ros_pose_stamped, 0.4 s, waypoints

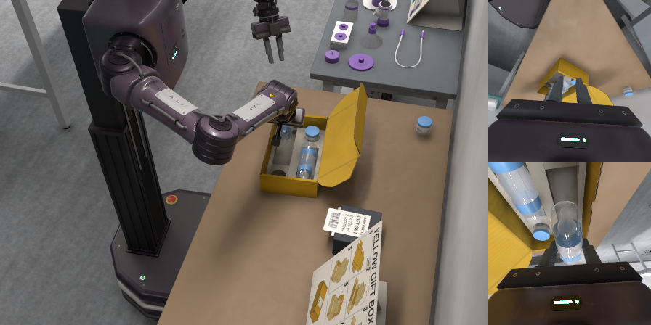R 424 40 122, -5 53 -84, -100 -2 5, 48. L 357 245 196, 24 -42 -88, 85 52 -2, 24. Base. Camera 662 -1289 1456, -18 64 -74, 98 21 -6
right_pose: {position: {x: 0.4235, y: 0.0397, z: 0.1215}, orientation: {x: -0.679, y: 0.678, z: 0.216, w: 0.177}}
right_gripper: {position: 0.0477}
left_pose: {position: {x: 0.3571, y: 0.2451, z: 0.1959}, orientation: {x: 0.471, y: 0.846, z: -0.130, w: 0.213}}
left_gripper: {position: 0.0239}
base: {forward: 0.0000, left: 0.0000, turn_left: 0.000}

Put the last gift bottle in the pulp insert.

right_pose: {position: {x: 0.4225, y: 0.0384, z: 0.0568}, orientation: {x: -0.675, y: 0.684, z: 0.211, w: 0.179}}
right_gripper: {position: 0.0425}
left_pose: {position: {x: 0.3572, y: 0.2451, z: 0.1957}, orientation: {x: 0.471, y: 0.846, z: -0.131, w: 0.213}}
base: {forward: 0.0001, left: 0.0000, turn_left: 0.000}
